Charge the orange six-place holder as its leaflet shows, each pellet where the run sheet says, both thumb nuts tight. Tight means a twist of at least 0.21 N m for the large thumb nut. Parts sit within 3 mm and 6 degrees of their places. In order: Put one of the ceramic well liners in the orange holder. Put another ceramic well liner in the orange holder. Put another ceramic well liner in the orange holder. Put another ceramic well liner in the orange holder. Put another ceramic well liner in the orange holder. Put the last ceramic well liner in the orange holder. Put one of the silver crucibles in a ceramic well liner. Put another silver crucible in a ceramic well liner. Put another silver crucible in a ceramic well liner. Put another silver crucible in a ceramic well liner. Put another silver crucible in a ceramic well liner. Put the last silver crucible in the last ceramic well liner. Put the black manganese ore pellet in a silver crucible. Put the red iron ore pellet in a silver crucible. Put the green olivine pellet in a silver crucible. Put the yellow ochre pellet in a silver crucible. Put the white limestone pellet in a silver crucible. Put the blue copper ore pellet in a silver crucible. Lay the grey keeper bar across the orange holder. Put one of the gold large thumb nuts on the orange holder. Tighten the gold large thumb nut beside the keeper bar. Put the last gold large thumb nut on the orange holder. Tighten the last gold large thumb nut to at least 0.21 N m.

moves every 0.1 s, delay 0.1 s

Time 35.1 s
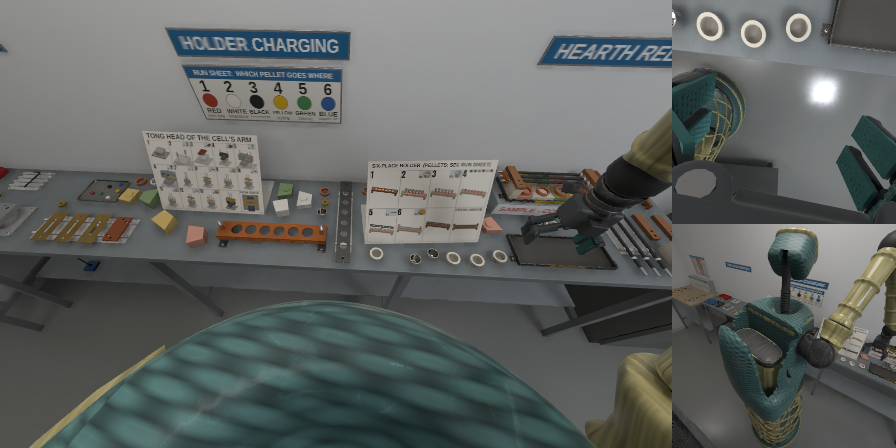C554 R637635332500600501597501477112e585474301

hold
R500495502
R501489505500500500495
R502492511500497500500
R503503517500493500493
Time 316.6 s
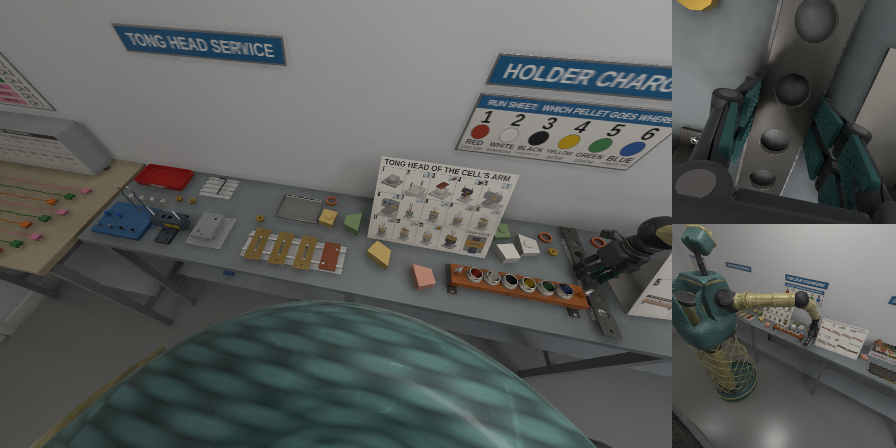C554 R711689336500600500598500480050e681555249

R500489500
R500477500500501500500
R499465500500505500500
R497457500500509499500e501485483
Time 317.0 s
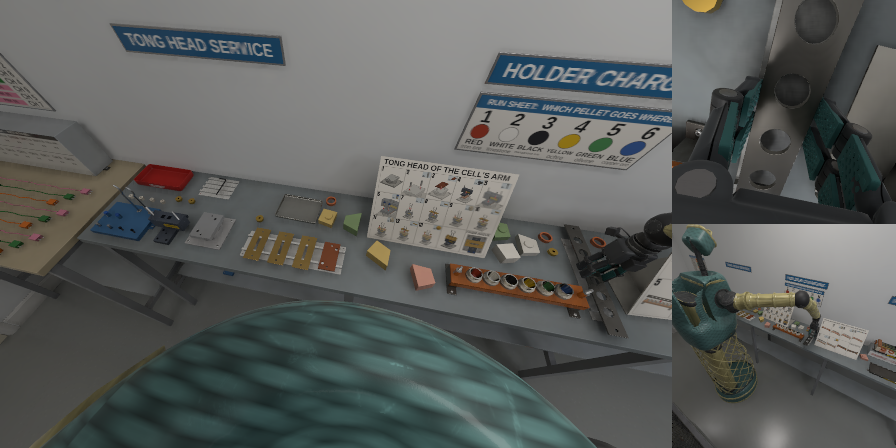C554 R710682336499600500597501477050e679551245

R493458500500514499500
R486462500500517499500
R476470499500519499500
R467478498499519499500e499491490
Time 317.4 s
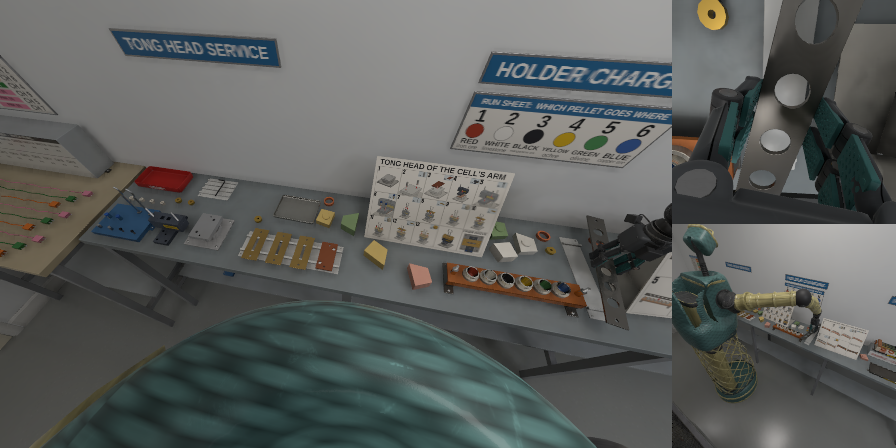C554 R701669336500600501589501453050e674543239

R462486497499518499500
R461491497500518499500
R460494497500518500500
R461496496499518500500e501502497
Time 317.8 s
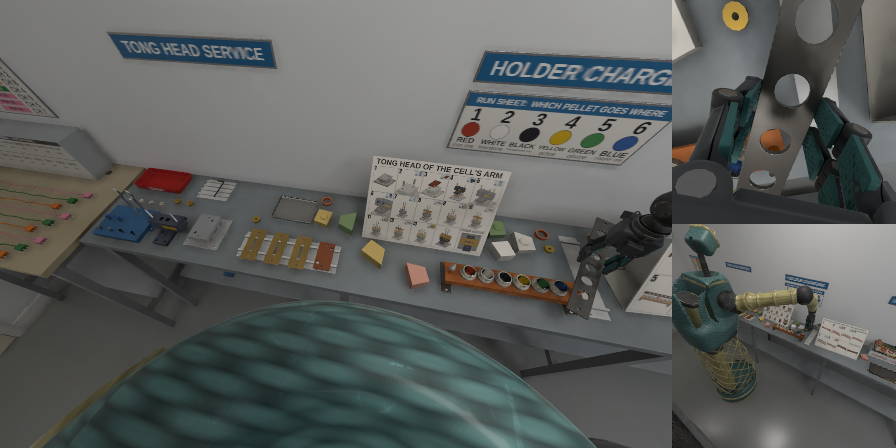C554 R684667335500600501571501430050e669536239

R462496496499518500500
R463497495500518500500
R465497495500518500500e501503497
R466498495500518500500e502505496
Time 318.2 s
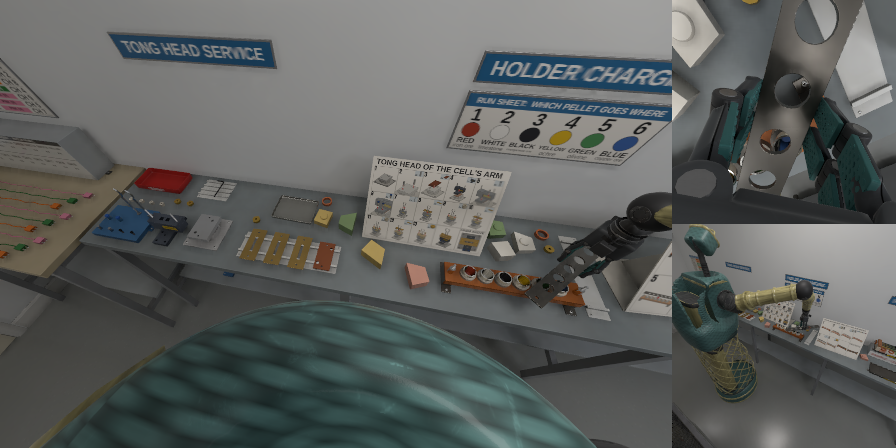C554 R669666333500600501548500412050e668530241

R467499495500518500500e501503499
R468499495500518500500e501502498
R468499495500518500500
R470500494500518500500
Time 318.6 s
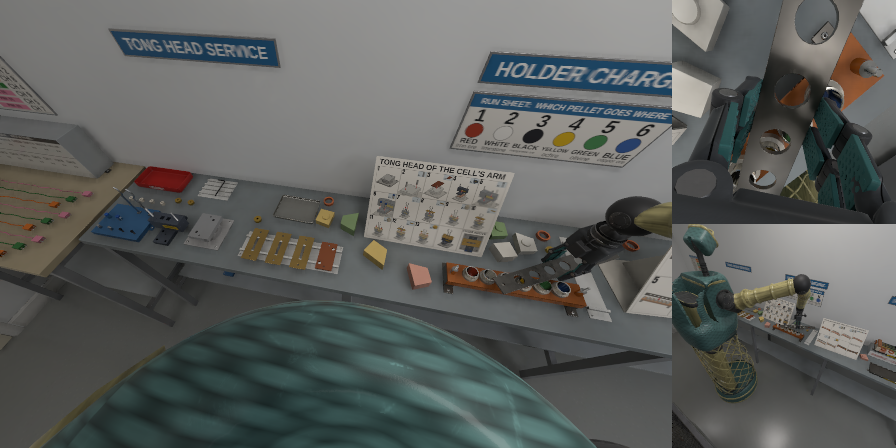C554 R658666330501600500521500402050e669524244

R470500493500518501500e498497503
R471500493500518501500e498497503
R472501493501518500500e496494507
R474502493501517500500e493492512
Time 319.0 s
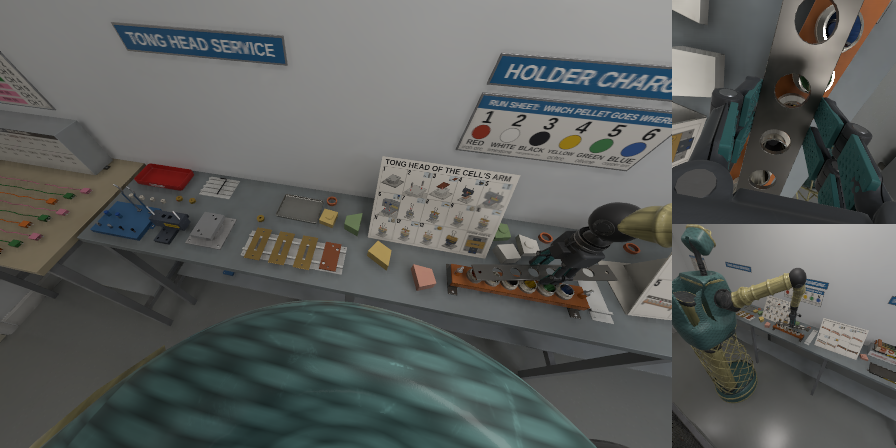C554 R650665326501600500491500400050e672520248

R477504494500511501500
R480504496500505501500
R486501499
hold
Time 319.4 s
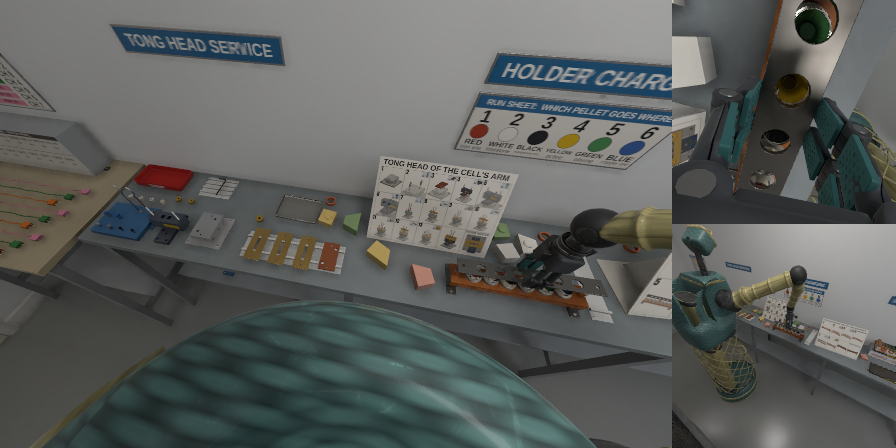C554 R640668325500600500480500402050e668518253

hold
hold
hold
hold
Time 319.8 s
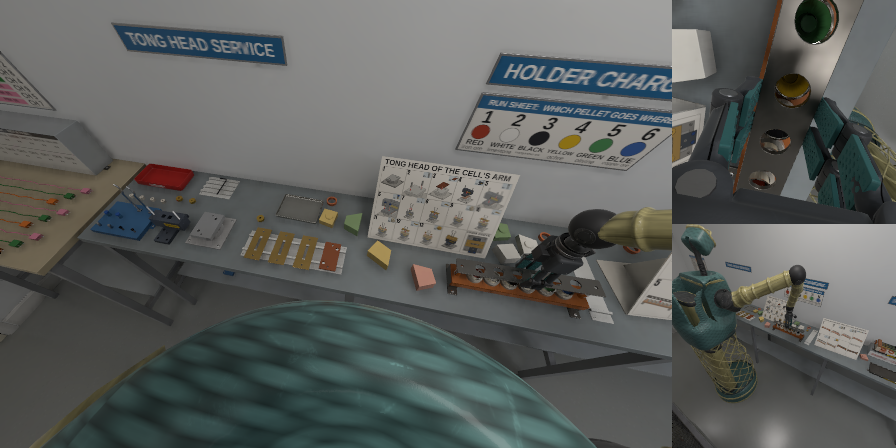C554 R641668325500600500480500402050e669518253

hold
R498497499500500500500
R499498498500500501500
hold
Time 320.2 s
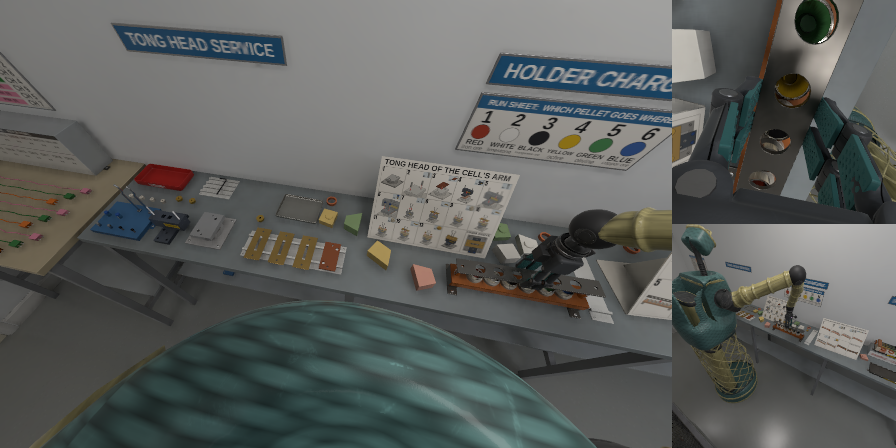C554 R641668324499600500481500402050e670519252

R500499499500501502500
R499498499
hold
hold
